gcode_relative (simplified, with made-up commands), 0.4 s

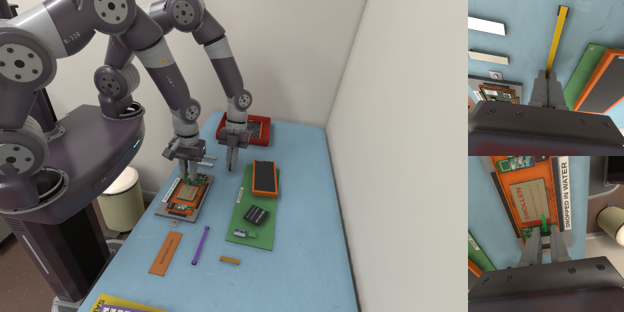R 309 70 43, 1 0 -100, -100 7 -1, 19. L 428 165 31, -2 -26 -97, 100 -8 0, 6. Base. Camera 494 -506 540, -7 82 -57, 99 13 7

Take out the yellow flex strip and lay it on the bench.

T1 G91 G1 X-0.1 Y-0.5 Z-7.7
T2 G91 G1 X-0.2 Y-0.6 Z-8.9 A0.0 B0.0 C0.0 S0.0
